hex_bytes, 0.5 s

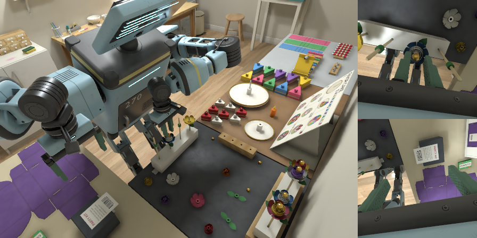R -288 455 340, 0 100 0, -64 0 -77, 110. L -90 644 614, 5 100 -4, -65 0 -76, 24. Base. Camera 819, -5 68 73, 100 7 0

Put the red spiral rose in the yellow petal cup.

800800800800800800000A905B76C57FB7D37FEC76800800800
